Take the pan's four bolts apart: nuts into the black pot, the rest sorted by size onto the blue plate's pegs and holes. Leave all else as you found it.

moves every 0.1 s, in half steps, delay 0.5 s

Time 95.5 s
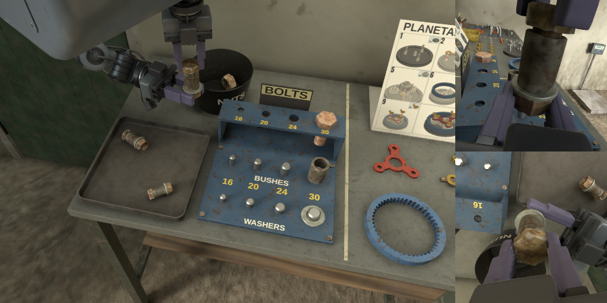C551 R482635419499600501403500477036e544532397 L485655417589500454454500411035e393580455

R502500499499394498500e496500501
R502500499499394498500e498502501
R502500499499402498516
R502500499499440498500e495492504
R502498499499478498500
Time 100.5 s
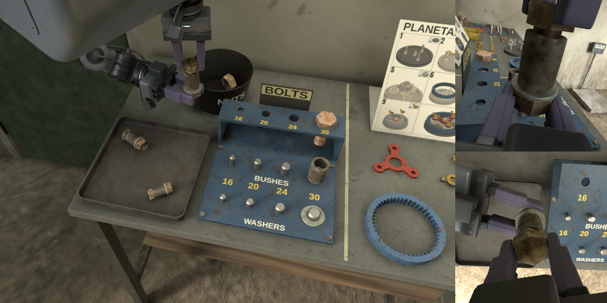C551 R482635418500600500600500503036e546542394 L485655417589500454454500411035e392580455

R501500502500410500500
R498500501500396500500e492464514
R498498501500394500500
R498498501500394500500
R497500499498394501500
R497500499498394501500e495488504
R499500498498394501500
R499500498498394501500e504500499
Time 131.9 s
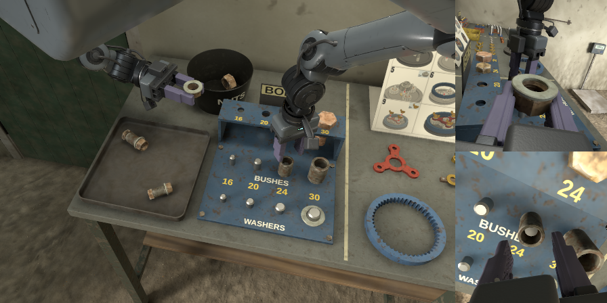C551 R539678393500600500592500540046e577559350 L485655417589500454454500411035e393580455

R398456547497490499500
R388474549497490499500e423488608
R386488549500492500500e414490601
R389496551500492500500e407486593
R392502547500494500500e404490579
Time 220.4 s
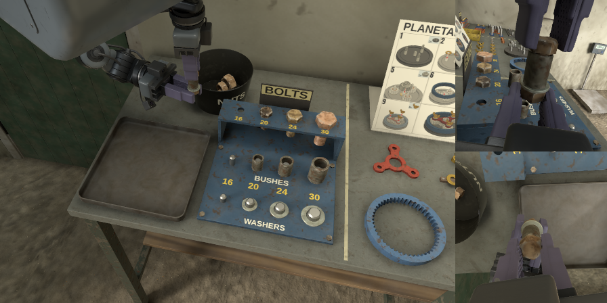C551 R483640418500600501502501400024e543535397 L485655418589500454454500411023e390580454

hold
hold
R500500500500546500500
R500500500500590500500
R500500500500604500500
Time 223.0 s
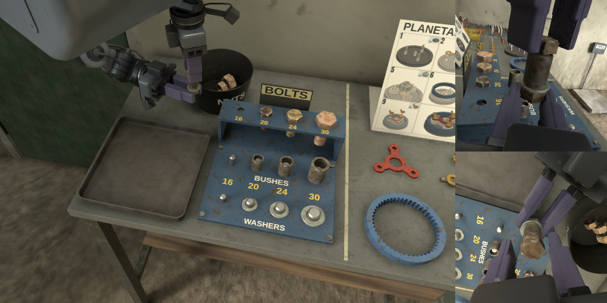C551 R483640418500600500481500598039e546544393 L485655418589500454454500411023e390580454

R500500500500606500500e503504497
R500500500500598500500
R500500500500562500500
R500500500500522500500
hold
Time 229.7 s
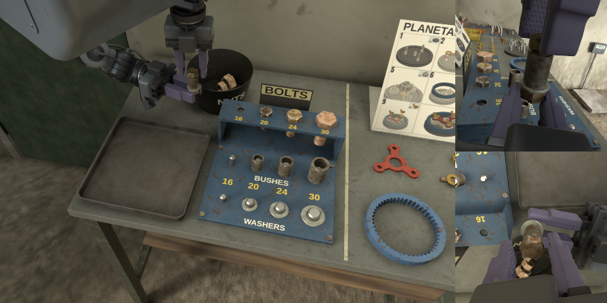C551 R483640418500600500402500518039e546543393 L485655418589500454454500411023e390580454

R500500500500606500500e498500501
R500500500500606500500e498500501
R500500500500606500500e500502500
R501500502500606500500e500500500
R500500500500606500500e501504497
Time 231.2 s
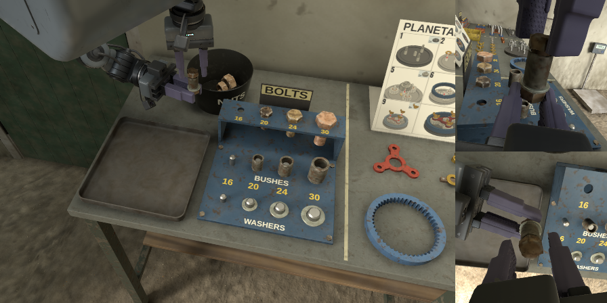C551 R483640418500600500600500509039e546546392 L485655417589500454454500411023e390580454

hold
hold
hold
hold
R500500500500456500500e499478509
R500500500500410500500
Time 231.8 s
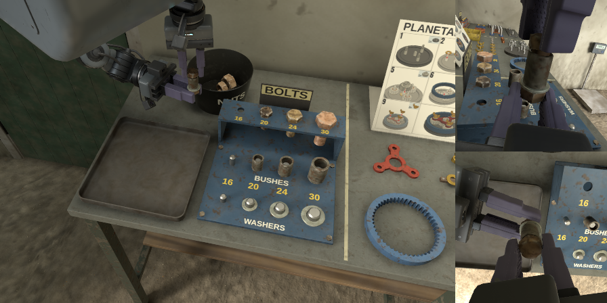C551 R483640418500600500600500507024e546546392 L485655418589500454454500411023e390580454

R500500500500394500500
R500500500498394501500
R500500500498394501500e490464514
R500500500500394500500
R499500498500394500500e494486507
R499500498499394498500e498504501
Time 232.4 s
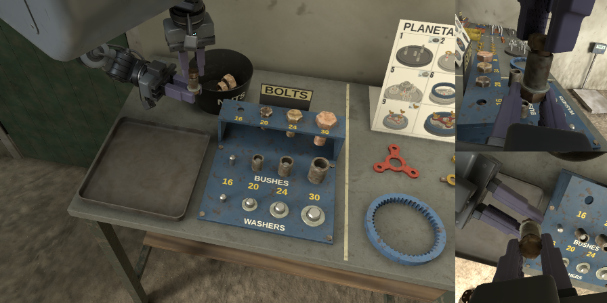C551 R483640418500600500592500539024e546543394 L485655418589500454454500411023e390580454

R499500498497394499500e498500501
R500500500497394499500e498498501
R500500500497394499500e495494504
R499500498497394499500e500502500
R499500498498394501500e498500501
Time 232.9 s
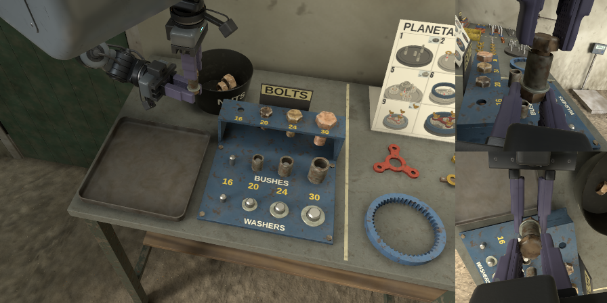C551 R483640418500600501516499599024e544535397 L485655417589500454454500411023e390580454

R501500497498394501500e498500501
R501500497499394498500e501508497
R499500498499394498500e498502501
R501500497497394499500e495494504
R502500499497392499500e495492504
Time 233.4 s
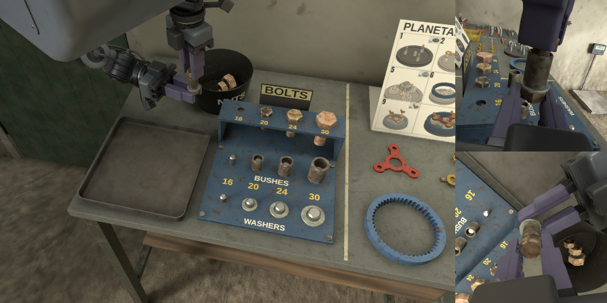C551 R483640419500600501425500566024e544535397 L485655417589500454454500411023e390580454

R502500499499392498500e501506497
R501500497499394498500e500502500
R501502497497394499500e498500501
R502500499497394499500e496502501
R502500499499394498500e498500501
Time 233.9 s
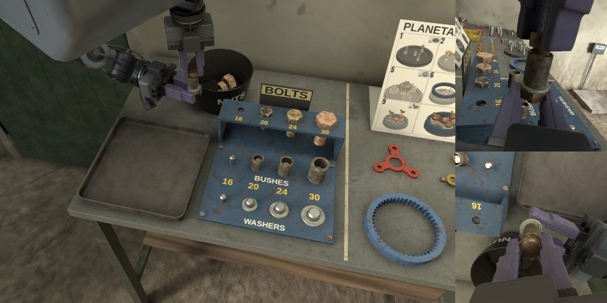C551 R483640418500600501404500473024e544535397 L485655417589500454454500411023e390580454

R502500499499394498500e500500500
R502500499499394498500e495492504
R502500499499402498515
R502500499499438498500
R502500499497478499500
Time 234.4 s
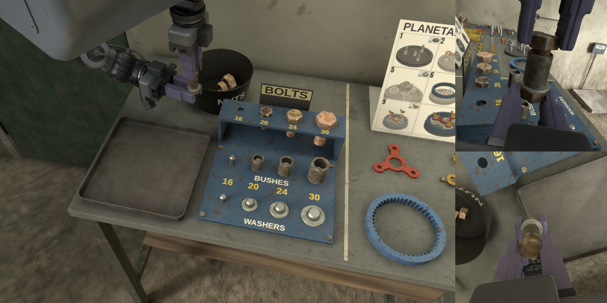C551 R483640418499600500472500404024e544535397 L485655417589500454454500411023e390580454

hold
hold
R498500501
hold
hold
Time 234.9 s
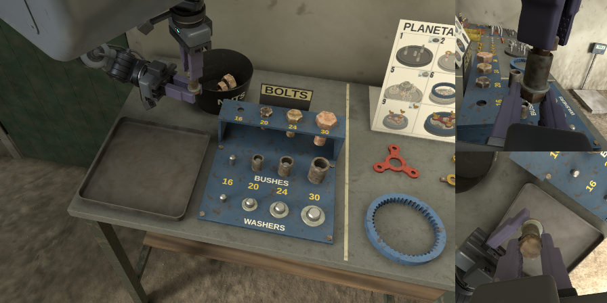C551 R483640418499600501555501416024e543532398 L485655417589500454454500411023e390580454

hold
R500500500502544499500
R500500500502588499500
R500500500500606500500
R501500502500606500500
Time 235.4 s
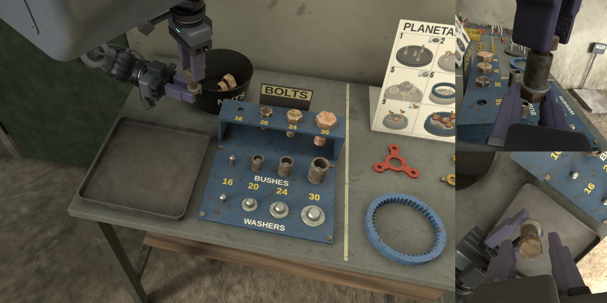C551 R483640418500600499556500417039e542532398 L485655418589500454454500411023e390580454

R500500500500606500500
R500500500500606500500
R500500500500606500500e502512495
R500500500500606500500e501504497
R500500500500606500500e500500500
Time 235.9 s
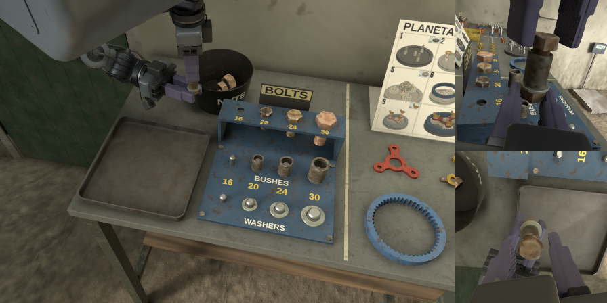C551 R483640418500600500496500400039e544537396 L485655418589500454454500411023e390580454

R500502500500606500500e500502500
R500500500502606499500e498500501
R500500500500606500500e501504497
R500500500500606500500e498500501
R500500500500606500500e500502500
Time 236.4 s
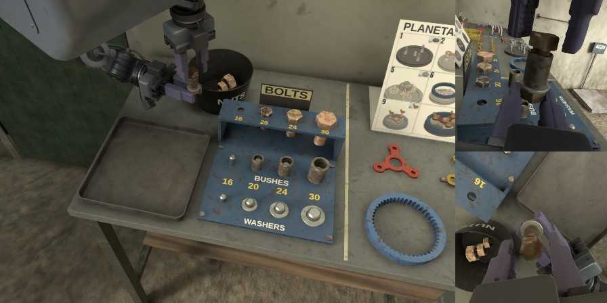C551 R483640418500600500414500450039e546543393 L485655418589500454454500411023e390580454

R500498500500606500500e498500501
R500500500500606500500e497494503
R501500502500606500500e499494503
R500500500500606500500e498500501
R500500500500606500500e499506498
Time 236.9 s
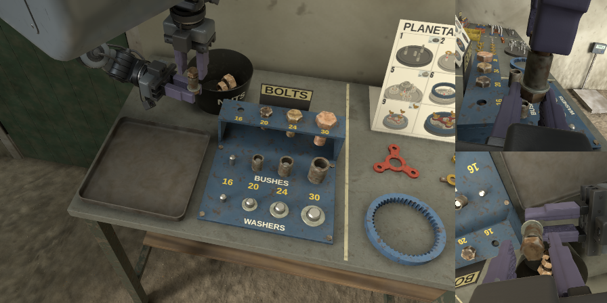C551 R483640418500600500411500546039e546543393 L485655417589500454454500411023e390580454

R500500500500606500500e500500500
R500500500500606500500e500502500
R500500500500606500500e500500500
R500500500500606500500e500502500
R500500500500606500500e499494503
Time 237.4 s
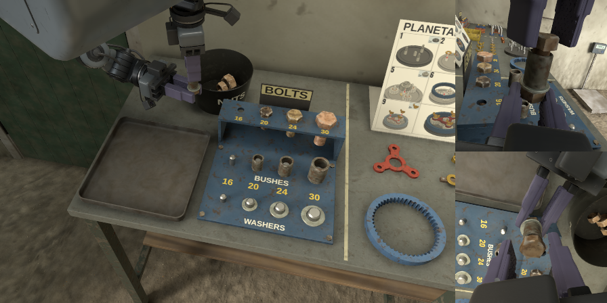C551 R483640418500600500491500600039e546543393 L485655418589500454454500411023e390580454

R500500500500608500500e500500500
R500500500500600500500
R500500500500562500500
R500500500
hold
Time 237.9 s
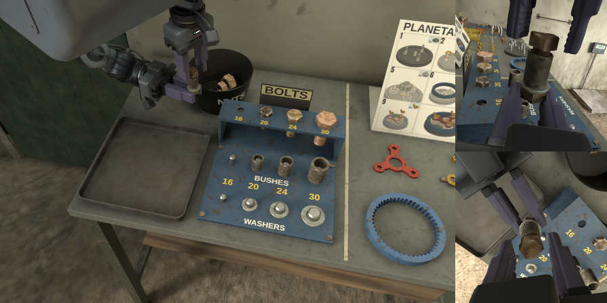C551 R483640418500600500579500561039e546543393 L485655417589500454454500411023e390580454

R500500500500500500473
hold
hold
hold
hold
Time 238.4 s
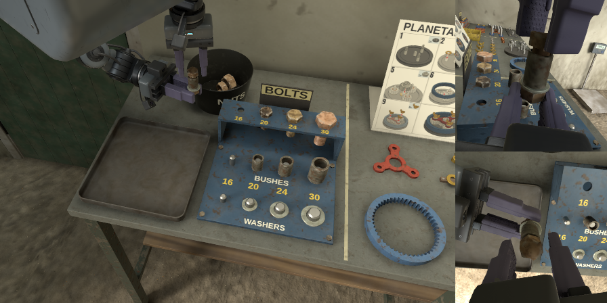C551 R483640418500600500600500507039e546546392 L485655418589500454454500411023e390580454

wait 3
R500500500500454500500
R500500500500410500500e496470512
R500500500500396500500
R500500500498394501500
R500500500498394501500e489462517
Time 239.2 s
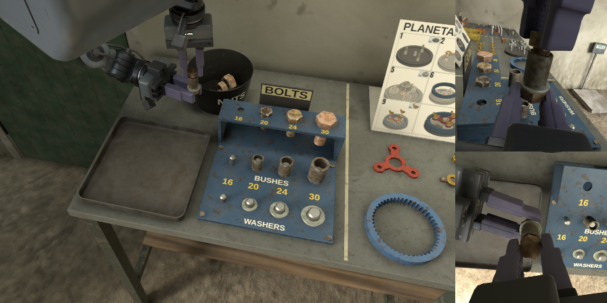C551 R483640418500600500600500507024e546546392 L485655417589500454454500411023e390580454

R500500500500394500500
R499500498500394500500e494486507
R499500498499394498500e498498501
R499500498497394499500e498500501
R500500500497394499500e500502500
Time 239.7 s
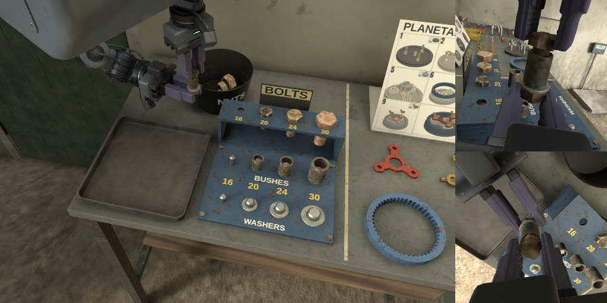C551 R483640418500600500569500572024e545539395 L485655417589500454454500411023e390580454

R499500498497394499500e498500501
R499500498498394501500e498500501
R499500498498392501500e500500500
R501500497499392498500e498502501
R501500497499394498500e498498501
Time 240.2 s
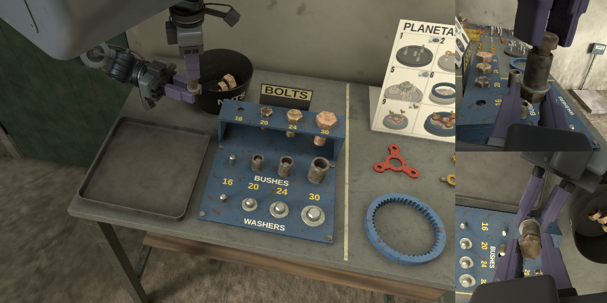C551 R483640418500600501476499597024e544535397 L485655417589500454454500411023e390580454

R501502497497394499500e498500501
R502500499497394499500e498502501
R499500498499394498500e497496503
R499500498499394498500e498502501
R502500499499394498500e496498501
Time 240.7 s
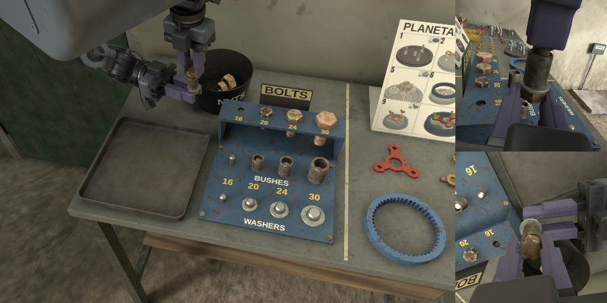C551 R483639418500600501405499531024e544535397 L485655417589500454454500411023e390580454

R502502499497394499500e498500501
R502502499499392498500e498500501
R501500497499392498500e498500501
R502500499499394498500e498502501
R502502499499394498500e498500501
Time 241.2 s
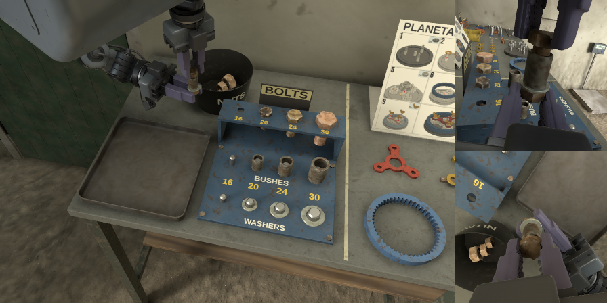C551 R483639418500600501422500437024e544535397 L485655417589500454454501411023e390580454

R502500499499402498515
R502500499499438498500
hold
hold
hold
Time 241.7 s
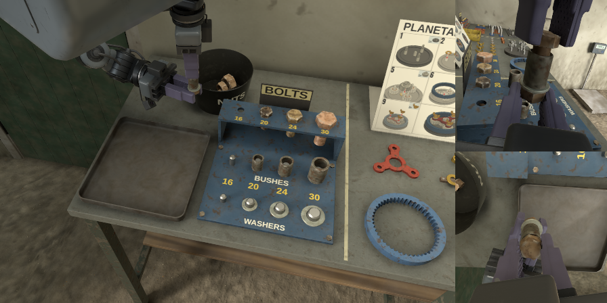C551 R483639418499600501512501401024e544535397 L485655417589500454454500411023e390580454

hold
hold
hold
R498500501500544500500
R500500500500588500500
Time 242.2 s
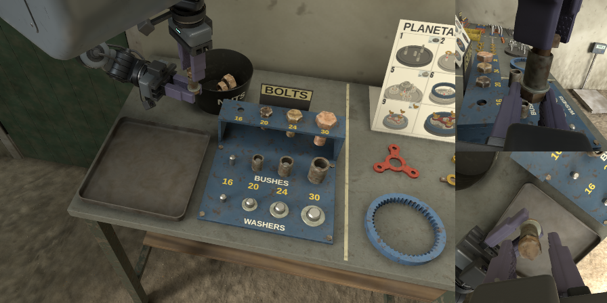C551 R483639418500600500556500417039e543532398 L485655418589500454454500411023e390580454

R500500500500604500500
R500500500500606500500
R500500500500606500500
R502500499500606500500
R500500500500606500500e503508497
R500500500500606500500e500502500
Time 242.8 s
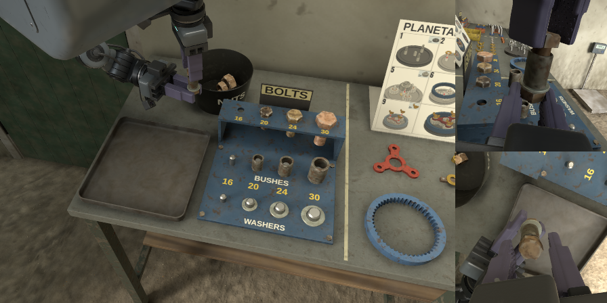C551 R483639418500600500527500404039e544535396 L485655418589500454454500411023e390580454

R501500502500606500500e498500501
R500502500500606500500e500502500
R500500500500606500500e498500501
R500500500500606500500e499494503
R500500500500606500500e499494503
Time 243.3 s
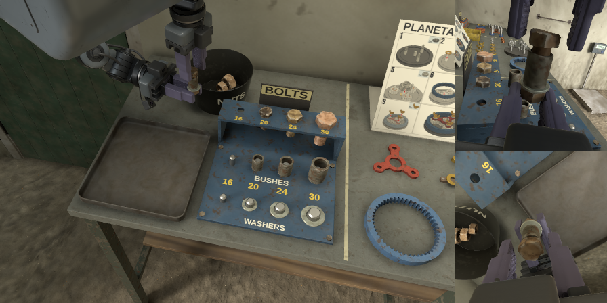C551 R483639418500600500433500426039e546543393 L485655417589500454454500411023e390580454

R500500500500606500500e498500501
R500498500500606500500e501506497
R500500500500606500500e500502500
R500500500500606500500e498502501
R500500500500606500500e498498501
